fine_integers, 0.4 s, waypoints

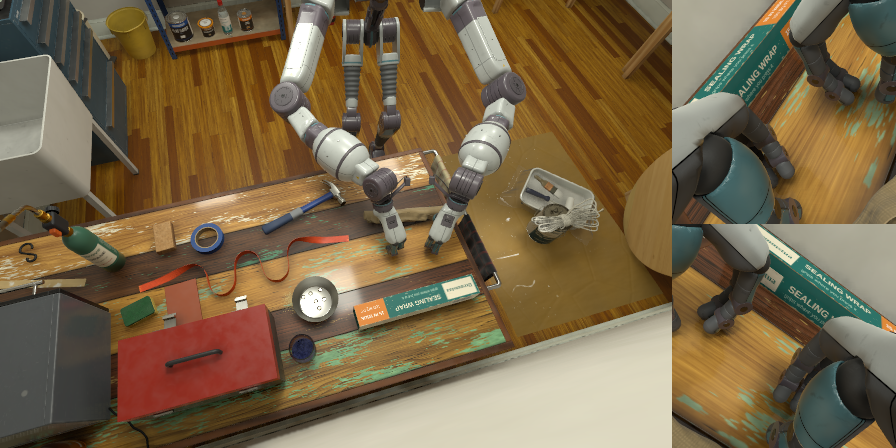R 941 -50 27, -6 0 -100, 96 27 -6, 22, tips 21 37 153, 30 79 155, 6 79 155. L 944 97 27, -7 1 -100, -91 41 7, 22, tips 22 -36 153, 30 -79 154, 6 -79 154. Base. Camera 1440 -279 1192, -44 3 -90, 7 100 0
94053,-5004,2669,-18705,-24592,613,2222,2143,3679,15343,3026,7932,15452,564,7949,15476,94409,9738,2651,16809,-25879,-678,2249,2156,-3638,15311,2984,-7929,15450,607,-7926,15438,0,0,0

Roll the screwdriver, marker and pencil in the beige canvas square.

94137,-6051,5489,-19021,-24975,102,2200,2140,3691,15343,2987,7987,15475,540,7998,15503,94623,10406,5329,17097,-26302,-14,2254,2141,-3588,15313,2992,-7958,15431,629,-7962,15441,1,8,1
